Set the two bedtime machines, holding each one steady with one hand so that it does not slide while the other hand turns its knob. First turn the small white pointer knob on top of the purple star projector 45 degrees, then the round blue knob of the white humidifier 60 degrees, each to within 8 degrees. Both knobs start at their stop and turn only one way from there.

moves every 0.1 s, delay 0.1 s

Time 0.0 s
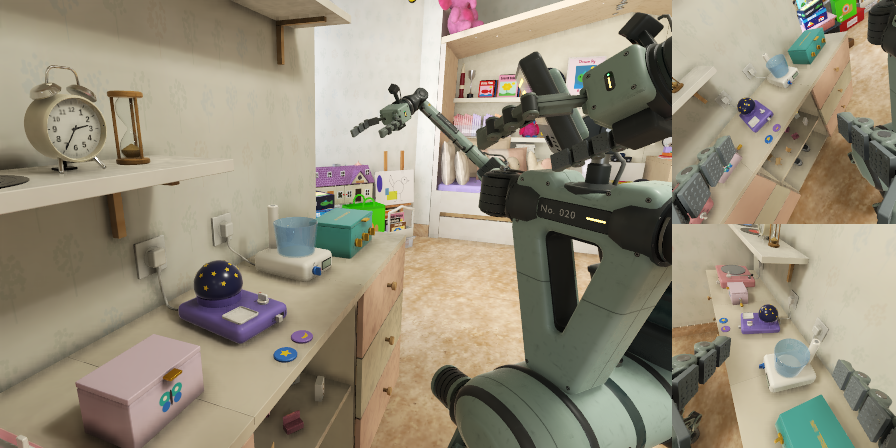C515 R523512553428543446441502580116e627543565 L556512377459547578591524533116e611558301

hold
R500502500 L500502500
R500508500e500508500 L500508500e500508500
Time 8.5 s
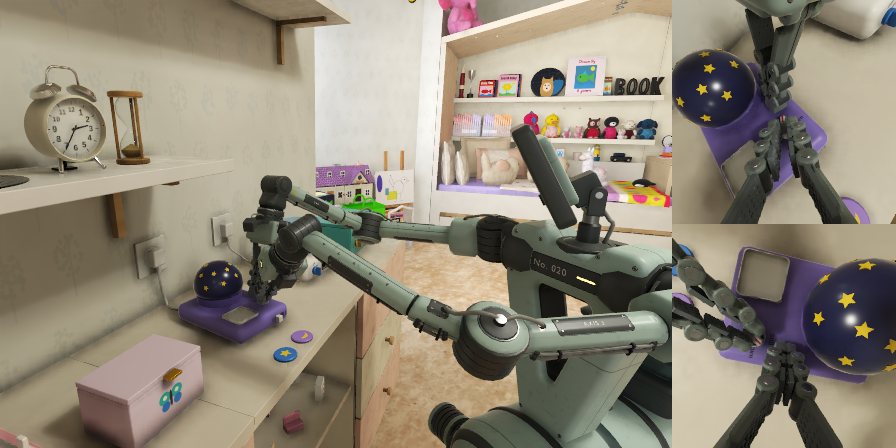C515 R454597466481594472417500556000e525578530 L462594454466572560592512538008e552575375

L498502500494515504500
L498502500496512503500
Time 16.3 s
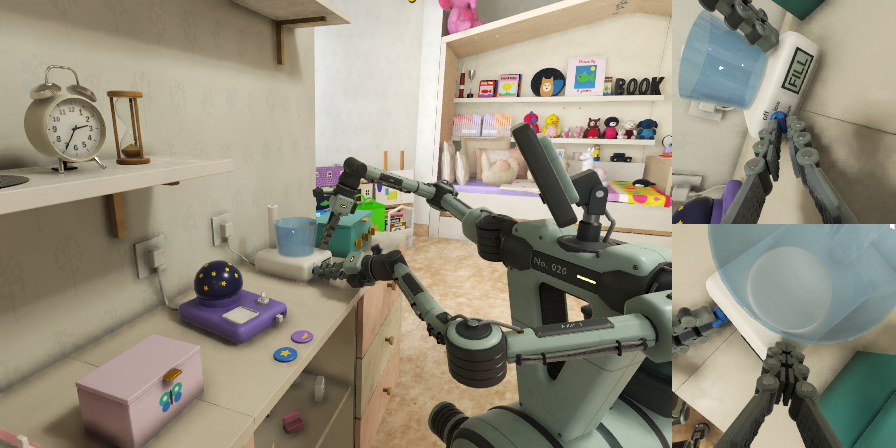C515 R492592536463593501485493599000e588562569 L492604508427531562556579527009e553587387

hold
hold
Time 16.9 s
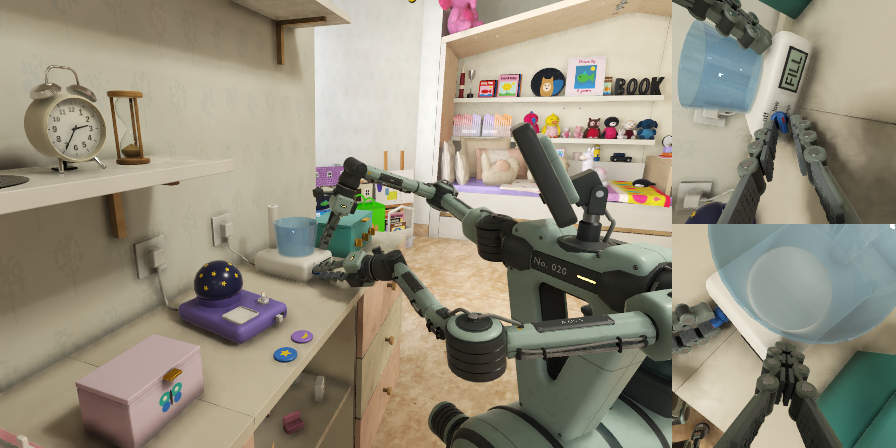C515 R492592536463593501485493599000e588562569 L492604508428531562554581523019e553585387

hold
hold
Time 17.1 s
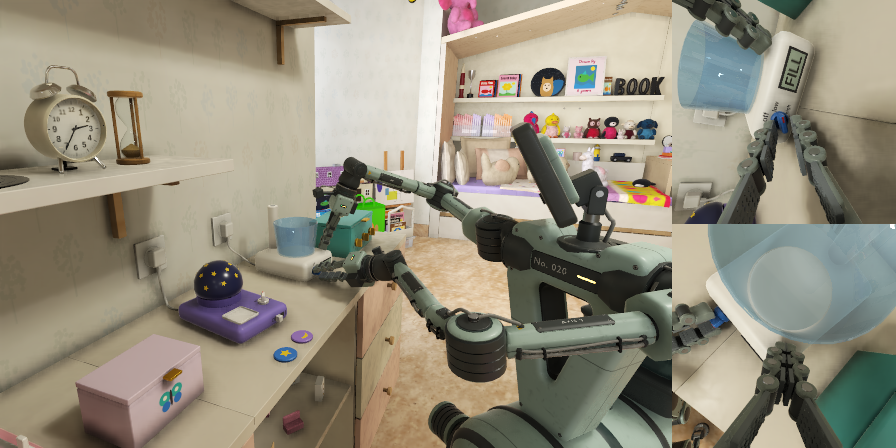C515 R492592536463593501485493599000e588562569 L492604508428531562554581523019e553585387

hold
L500502501
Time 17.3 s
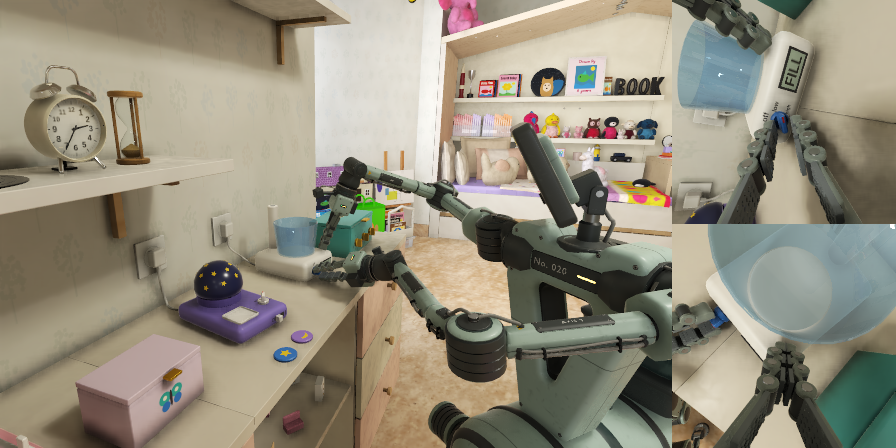C515 R492592536463593501485493599000e588562569 L492604508428531562554581523019e553585387

hold
hold
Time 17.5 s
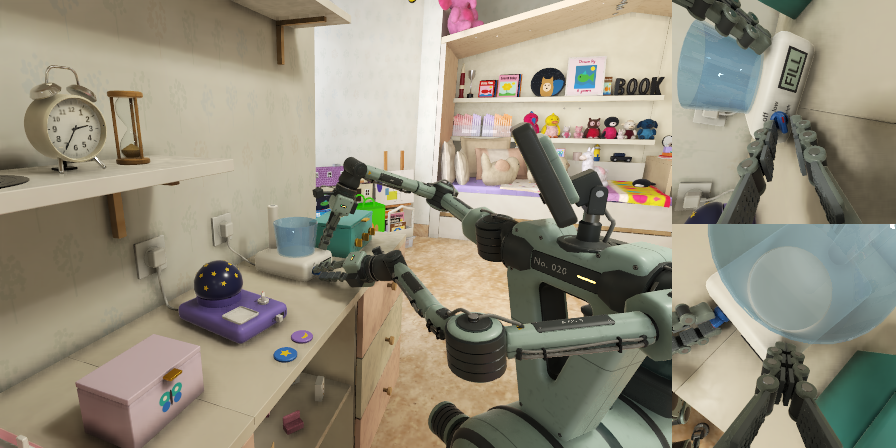C515 R492592536463593501485493599000e588562569 L492604508428531562554581523019e553585387

L499501501
hold
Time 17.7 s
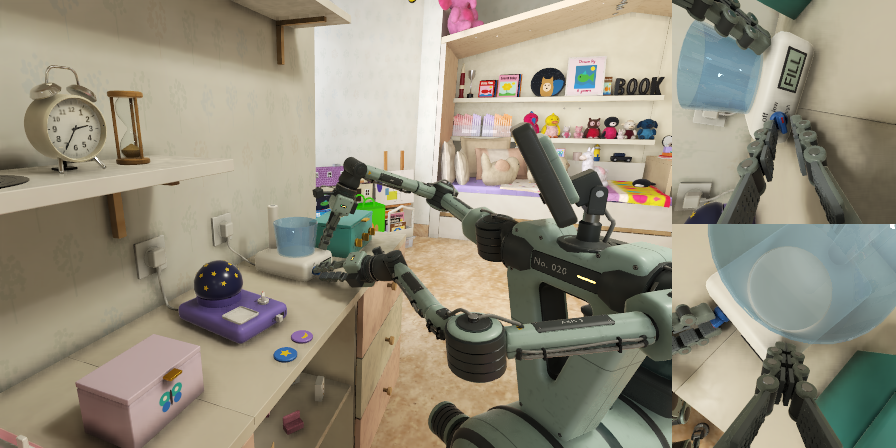C515 R492592536463593501485493599000e588562569 L492604508428531562554581523019e553585387

R500507501 L500501500
R500500501 L506499495
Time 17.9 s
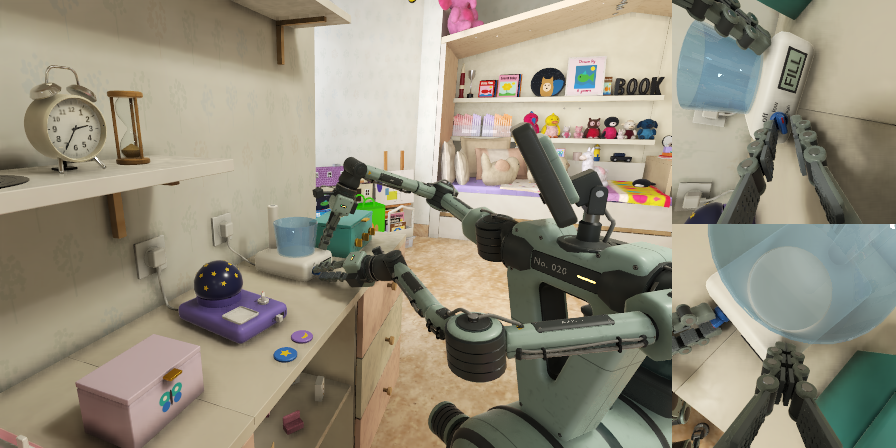C515 R492592536464593501485493599000e588562569 L493604508428531562554581523019e553585387

R501491500 L512495489
R503478500 L518491484e499493481
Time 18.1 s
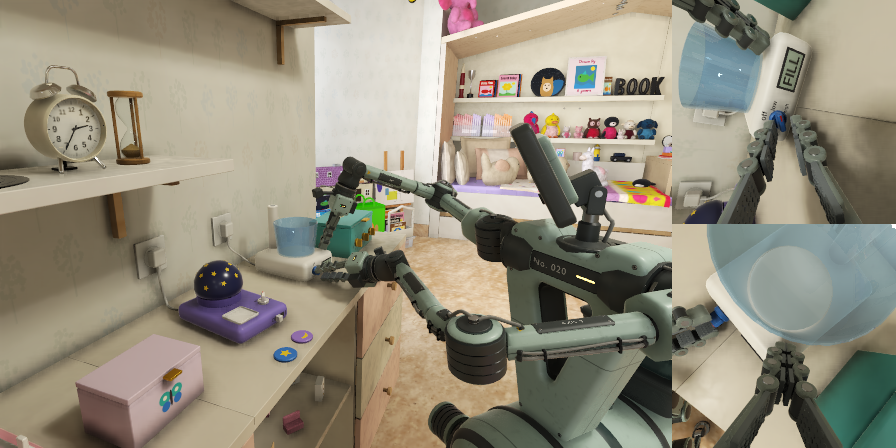C515 R493590536465594501485493599000e587562569 L495603506428531562554581523019e553585384

R505468500500500500540 L523487481500500500526
R508464500500500500540e486505498 L525483478
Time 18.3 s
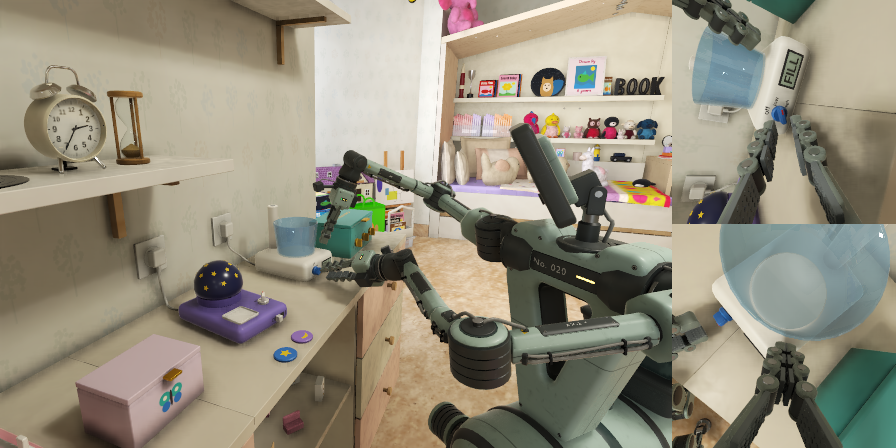C515 R494583536465593501485493599000e585563569 L500600502428531562554581522019e552583379

R510464500500500500540 L525479478
R509470499500500500540 L521480482
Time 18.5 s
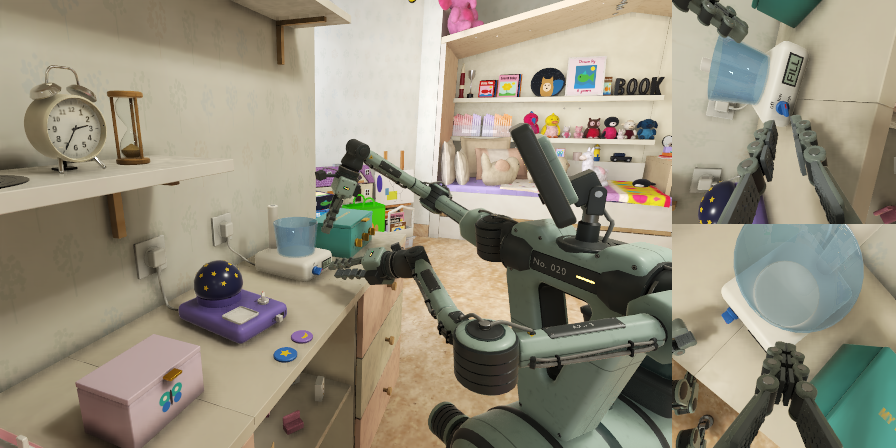C515 R496575536464593501485493599002e581564568 L506596497428531562554581523019e553581374

R507479499500500500540e493496498 L515485488
R504489500500501500533e498495499 L507493494
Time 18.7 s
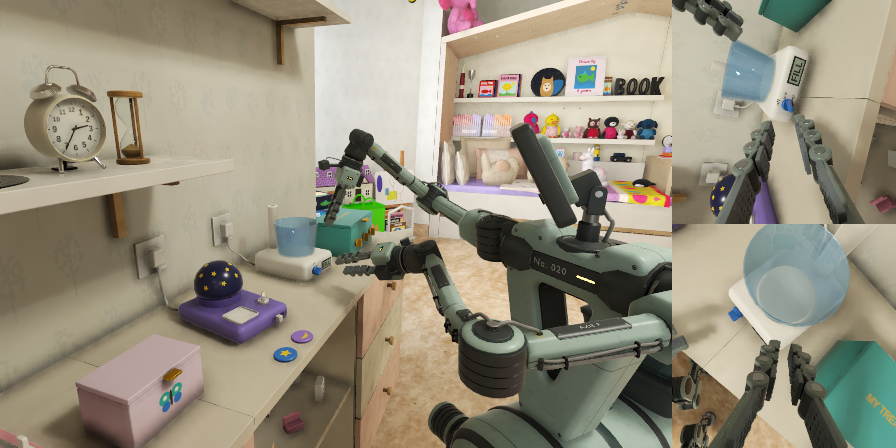C515 R498570536464593501484493599025e580564568 L509592494428531562554581522039e553579371

Re500498500 L502498498
hold
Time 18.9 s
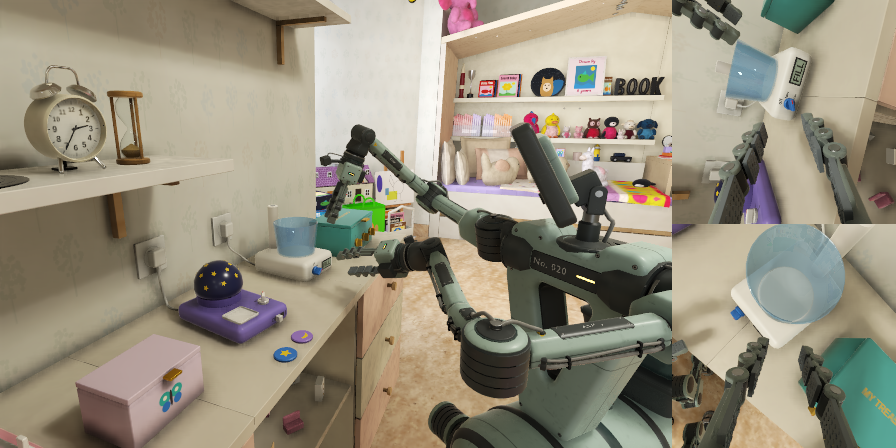C515 R498569536464593501485493599045e580563568 L510592493428531562554581522045e553579370

hold
hold
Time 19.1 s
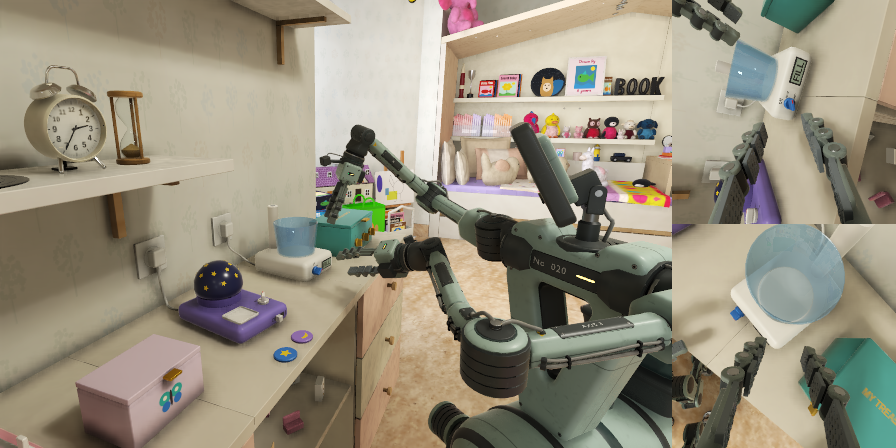C515 R498569536464593501485493599045e580563568 L510592493428531562554581522045e553579370

hold
hold
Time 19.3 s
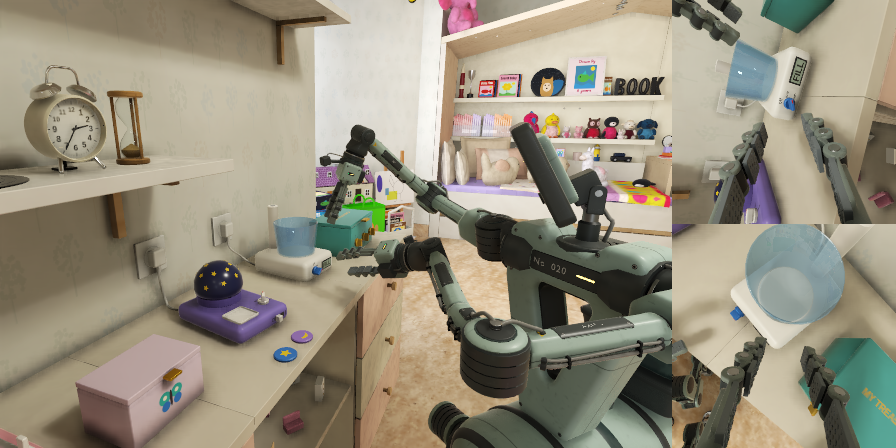C515 R498569536464593501485493599045e580563568 L510592493428531562554581522045e553579370

hold
L501499500
